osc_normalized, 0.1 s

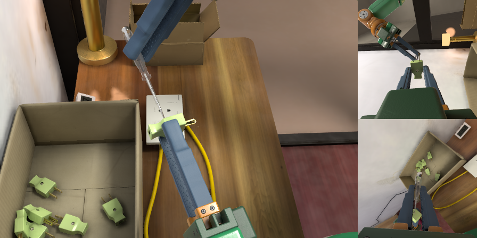R 443 -148 305, 56 26 -79, -63 -48 -61, 12. L 411 -47 262, 32 -89 31, 10 -30 -95, 25. Camera 423 257 642, -4 -66 -75, -100 5 1

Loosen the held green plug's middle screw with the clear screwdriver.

[0.000, 0.008, 0.001, 0.000, 0.000, 0.000, 0.99, 0.000, 0.000, 0.000, -0.088, 0.247, -0.083, 1.00]
